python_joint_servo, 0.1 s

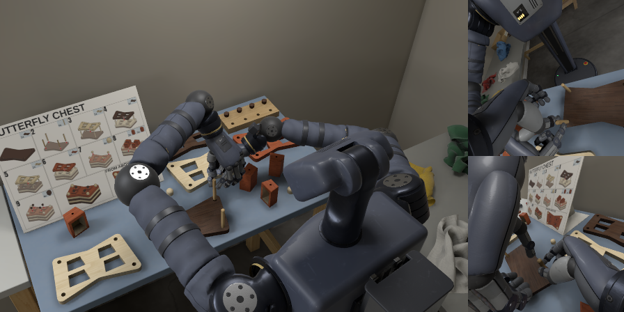R joints 60 43 -67 99 103 -44 26, 512 -20 81, -41 67 -62, 87 50 -3, 0, tips 15 35 125, 16 55 126, 7 45 67, -10 41 59, -21 41 53. L joints 101 8 -99 70 133 -94 -104, 479 -19 134, 11 3 -99, 96 26 12, 31, tips 15 -24 124, 21 -70 125, 4 -70 125, -12 -71 122, -27 -72 109. Torso joints 672. Base. Camera -297 500 1147, 57 -42 -71, -58 -81 1
right.servo_j([1.055, 0.752, -1.167, 1.725, 1.793, -0.768, 0.459])
right.gripper.move(0.000)
right.move_thumb(0.015, 0.035, 0.125)
right.move_index(0.016, 0.055, 0.126)
right.move_middle(0.007, 0.045, 0.067)
right.move_ring(-0.010, 0.041, 0.059)
right.move_little(-0.021, 0.041, 0.053)
left.servo_j([1.770, 0.135, -1.736, 1.225, 2.318, -1.638, -1.809])
left.gripper.move(0.031)
left.move_thumb(0.015, -0.024, 0.124)
left.move_index(0.021, -0.070, 0.125)
left.move_middle(0.004, -0.070, 0.125)
left.move_ring(-0.012, -0.071, 0.122)
left.move_little(-0.027, -0.072, 0.109)
torso.move(0.672)
base.move(0.000, 0.000, 0.000)

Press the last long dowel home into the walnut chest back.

right.servo_j([1.046, 0.750, -1.169, 1.723, 1.790, -0.761, 0.453])
right.move_thumb(0.016, 0.043, 0.123)
right.move_index(0.017, 0.048, 0.124)
left.servo_j([1.759, 0.117, -1.758, 1.194, 2.314, -1.626, -1.835])
torso.move(0.673)
base.move(0.000, 0.000, -0.001)
